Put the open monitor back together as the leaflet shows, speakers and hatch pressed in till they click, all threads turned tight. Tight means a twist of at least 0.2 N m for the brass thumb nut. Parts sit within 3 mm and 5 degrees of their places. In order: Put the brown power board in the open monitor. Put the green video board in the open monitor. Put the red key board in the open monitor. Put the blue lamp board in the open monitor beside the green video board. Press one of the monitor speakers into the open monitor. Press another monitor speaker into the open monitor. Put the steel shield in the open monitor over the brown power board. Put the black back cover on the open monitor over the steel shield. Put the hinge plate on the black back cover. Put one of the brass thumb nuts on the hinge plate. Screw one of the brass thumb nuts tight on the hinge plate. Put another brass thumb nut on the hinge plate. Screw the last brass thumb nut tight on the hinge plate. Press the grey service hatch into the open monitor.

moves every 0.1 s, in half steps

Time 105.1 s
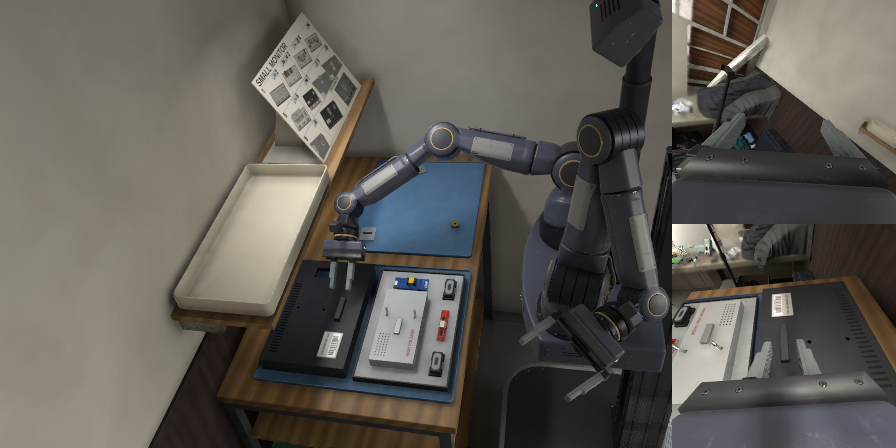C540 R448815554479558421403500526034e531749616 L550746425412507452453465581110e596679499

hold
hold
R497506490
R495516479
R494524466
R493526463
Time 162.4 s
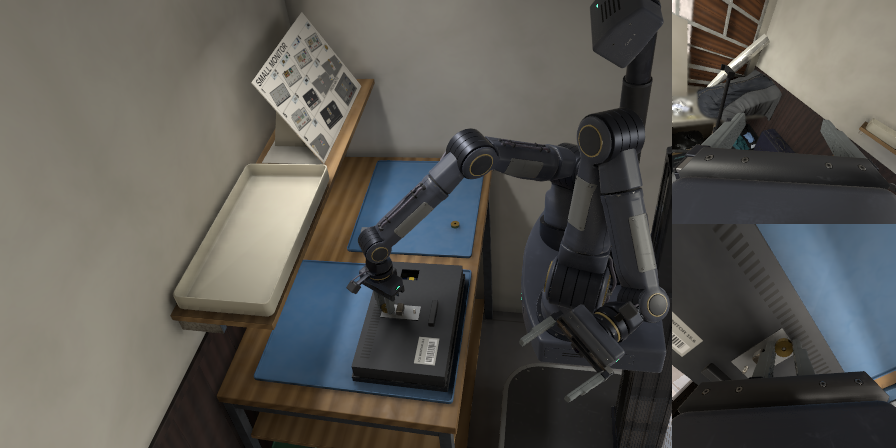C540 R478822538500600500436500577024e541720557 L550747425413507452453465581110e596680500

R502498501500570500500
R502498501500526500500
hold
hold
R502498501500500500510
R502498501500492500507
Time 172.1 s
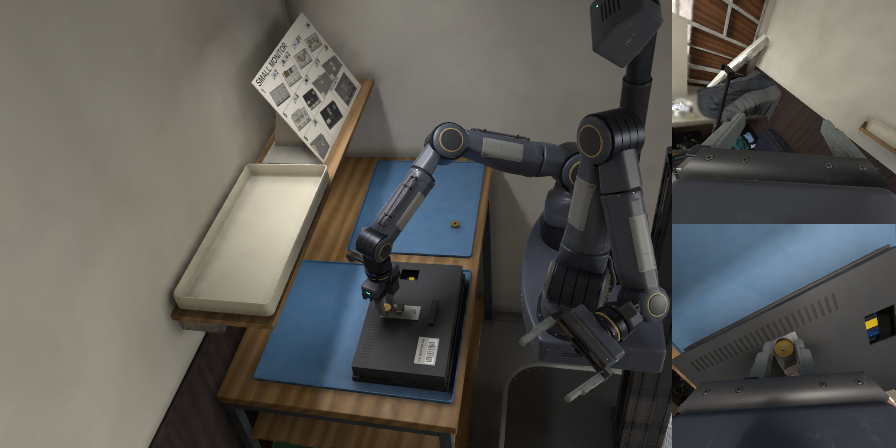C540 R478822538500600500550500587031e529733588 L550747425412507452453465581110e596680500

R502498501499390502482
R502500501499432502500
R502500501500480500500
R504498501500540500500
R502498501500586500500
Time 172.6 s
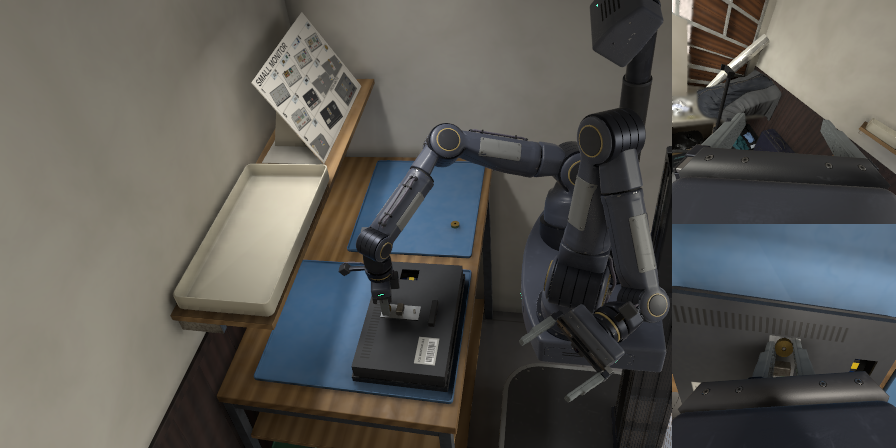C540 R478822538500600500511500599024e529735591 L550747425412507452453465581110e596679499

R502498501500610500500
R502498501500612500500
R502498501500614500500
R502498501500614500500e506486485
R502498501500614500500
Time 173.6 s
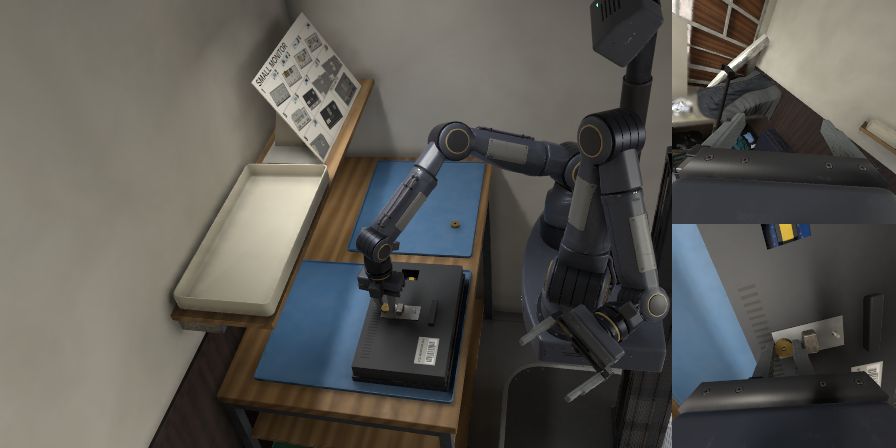C540 R478822538500600500586500449024e532726581 L550747425413507452453465581110e596679499

R502498501500612500500
R502498501500616500500
R502498501500614500500e508490478
R502498501500616500500
R502498501500614500500
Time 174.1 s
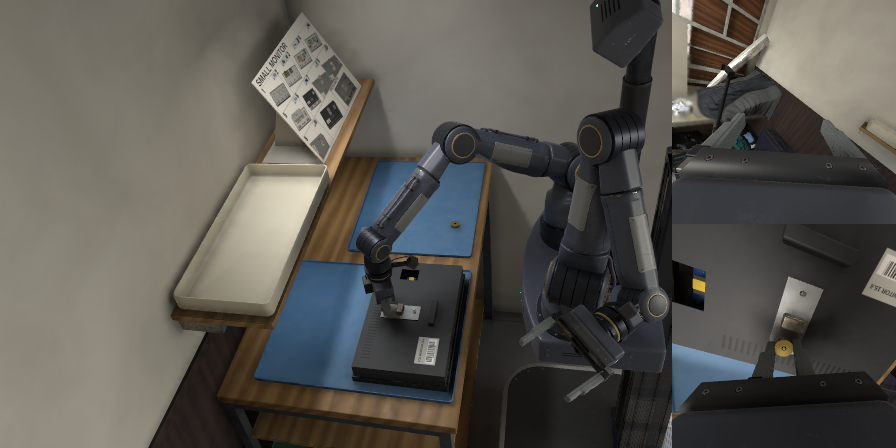C540 R478822538500600500505500400025e534723575 L550747425413507452453465581110e596680500

R502498501500608500500
R504498501500570500500
R503498499500530500500
R502498501
hold
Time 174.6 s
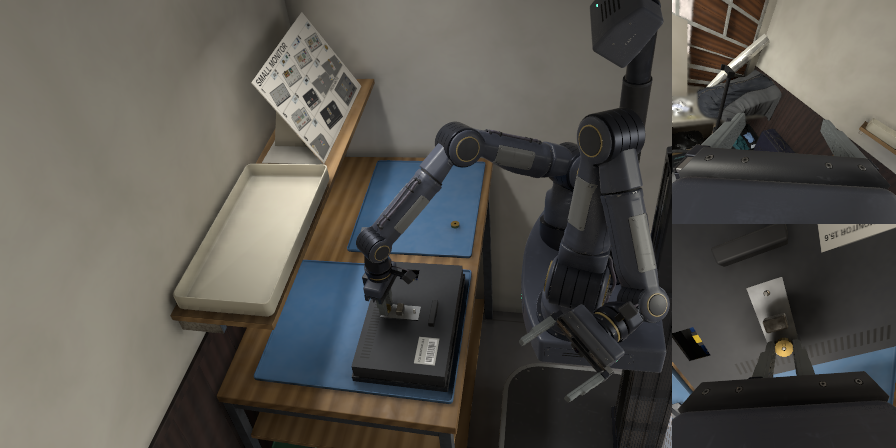C540 R478822538500600500456500410024e536722571 L550747425412507452453465581110e596680500

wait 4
R502500501
hold
hold
R502500501499502502510
R502500501499502502508
hold
hold
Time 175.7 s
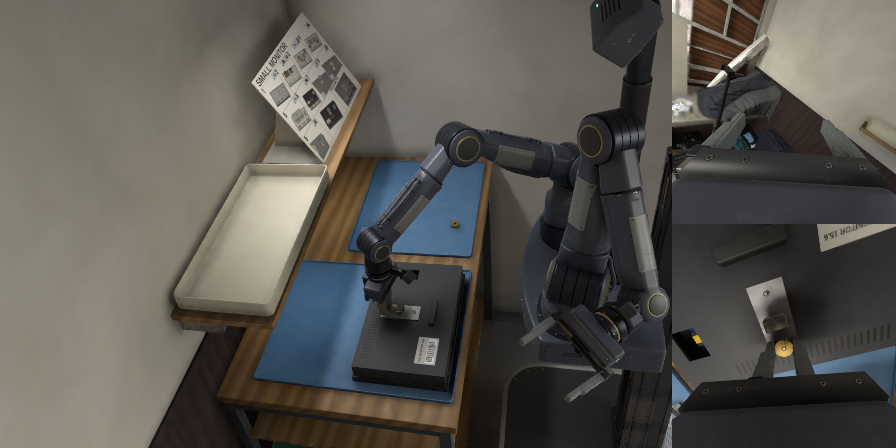C540 R478822538500600500455500411027e536722571 L550747425412507452453465581110e596680500

hold
hold
R504498501500478500500
R504496501502436501500
R502498501500404500500
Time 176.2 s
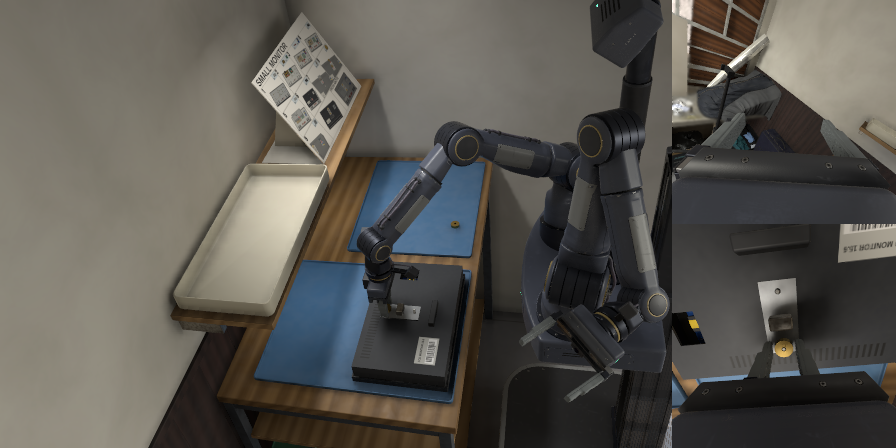C540 R478822538500600500473500404032e535722572 L550747425412507452453465581110e596680500

R502498501500392500500
R502498501500390500500
R502498501500392500500
R502498501500390500500
R502498501500392500500e489516528
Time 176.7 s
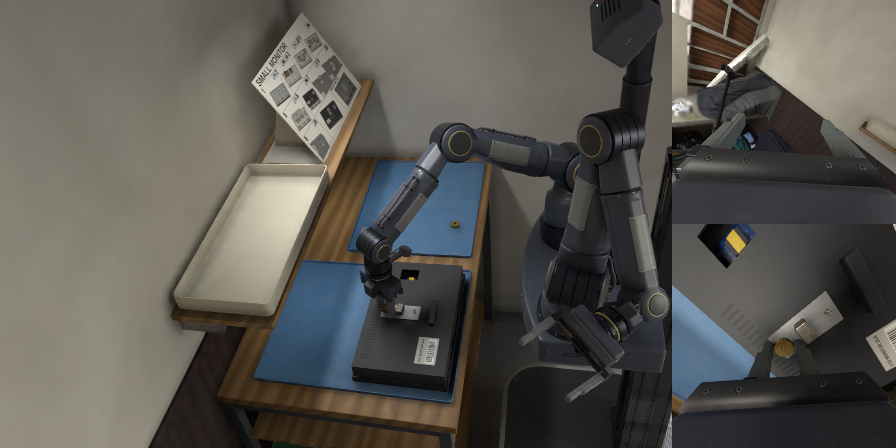C540 R477822538500600500571500430032e533725578 L550747425412507452453465581110e596680500

R504498501500392500500
R502498501499394502500
R502500501499392502500
R502500501500390500500
R504500501500392500500
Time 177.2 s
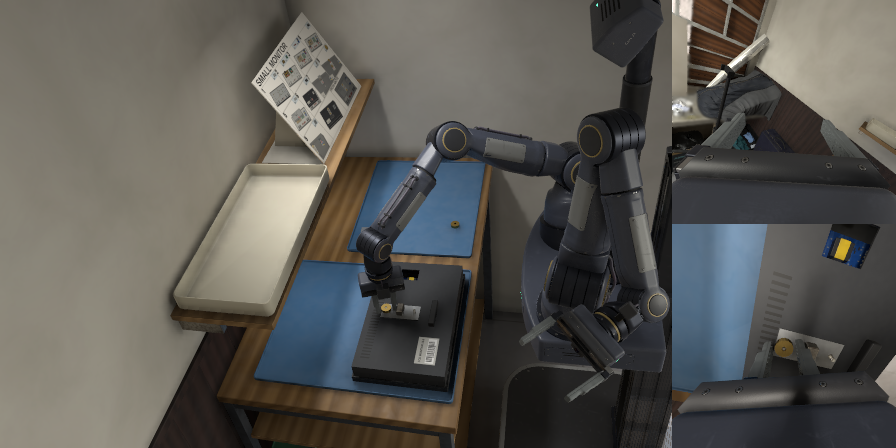C540 R478822538500600500598500519032e531729584 L550747425412507452453465581110e596679499

R502498501500392500500
R502498501500414500500
R502498501500456500500
hold
hold
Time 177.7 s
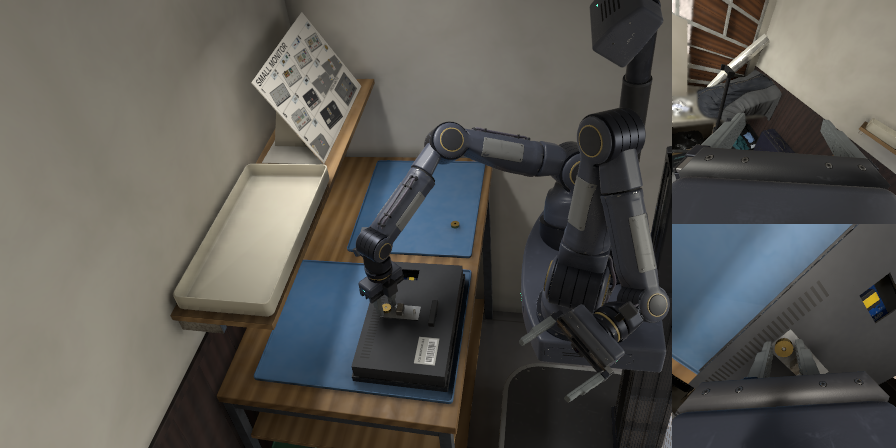C540 R478822538500600500578500563032e530731587 L550747425412507452453465581110e596679499

hold
R503484503499502502512
R509472510499506502500
R523476534500522500500
R539490562500538500500e523462552
R553498582500552500500e531456565
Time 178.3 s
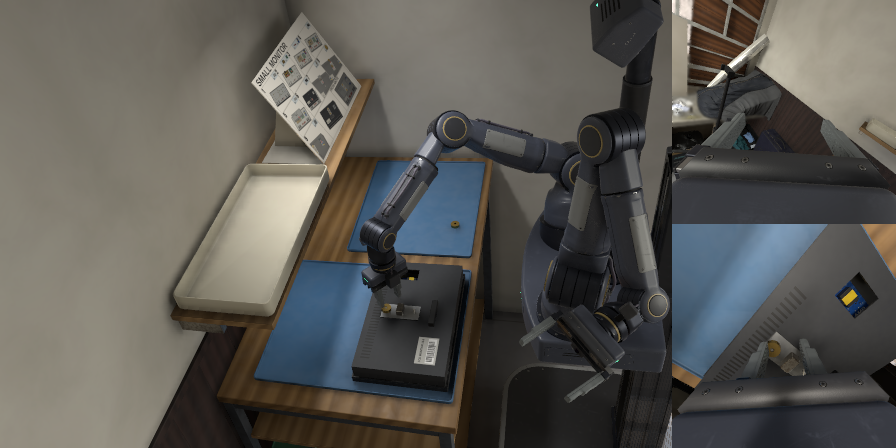C540 R482818544500600500586500551044e533725593 L550747425412507452453465581110e596679499

R559498593500558500500
R561498593500558500500
R561500593500558500500
R563500594501560498500
R562500596501560498500
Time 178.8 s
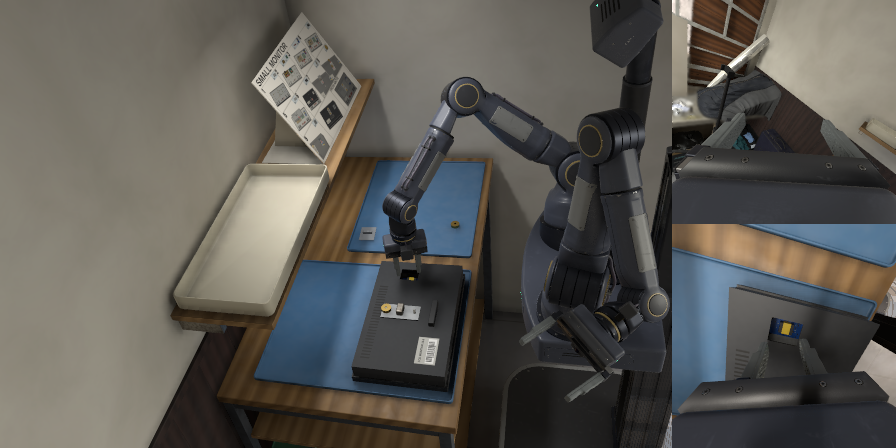C540 R497818569499600500600501500044e545712608 L550746425412507452453465581110e596680500

R559502593500558500500
R559502593500558500500
R562502596500560500500
R561502593500560500500
R563504594500560500500
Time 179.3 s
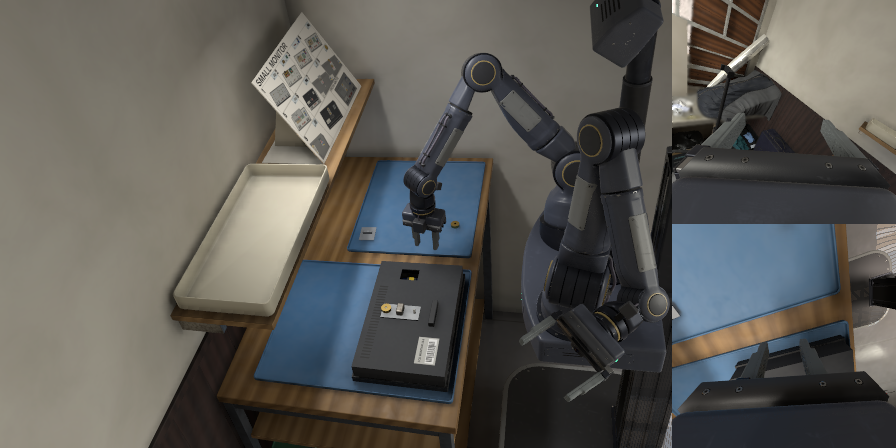C540 R512819593499600500586501450044e558702618 L550746425412507452453465581110e596680500

R561504593499560497500
R562506596501560498500
R560508591500558500500
R558510586500554500500
R551510579500550500500
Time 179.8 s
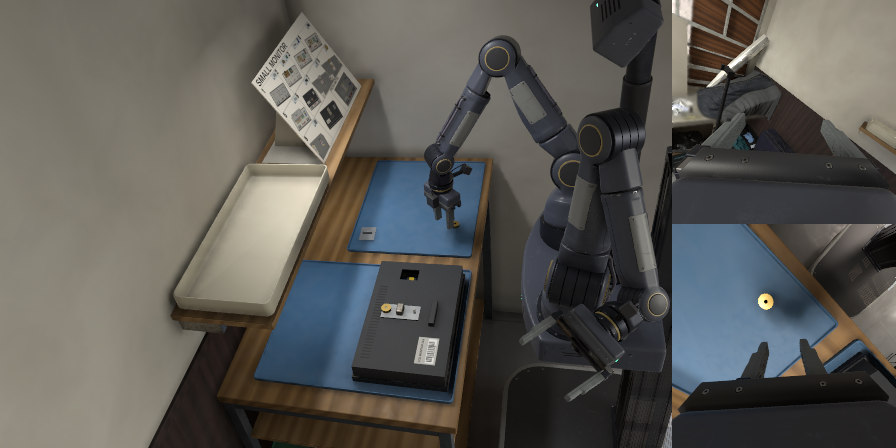C540 R527821617500600500550500413044e571698625 L550746425412507452453465581110e596680500

R542512565500540500500
R530514545500530500500
R519512529501518498500
R510510514503510499500
R504506506502504501500
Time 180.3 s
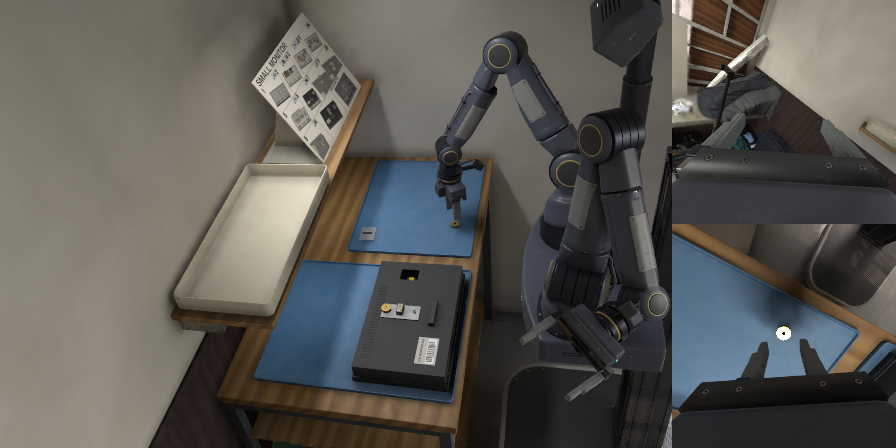C540 R534825628500600500527500404044e574698628 L550746426412507452453465581110e596680500

hold
hold
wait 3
R499500497
hold
hold
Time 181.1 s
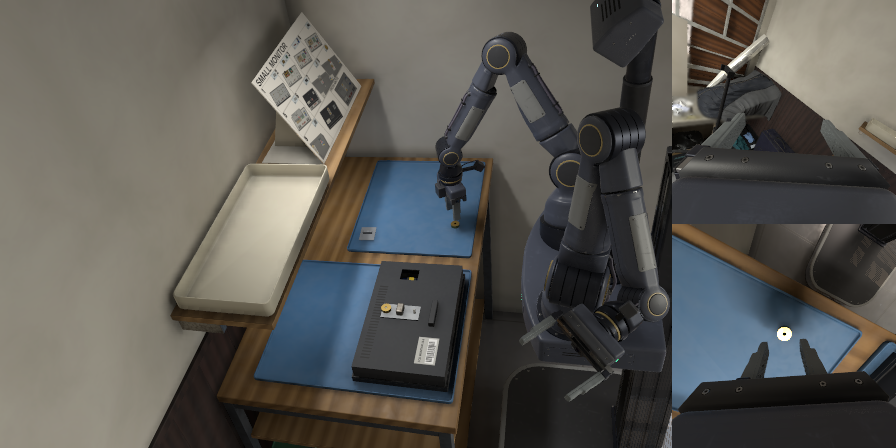C540 R534825628500600500527500404044e573699628 L550746425412507452453465581110e596680500

hold
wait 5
R501516498
R501532496
R503544497
R503546497498502499500
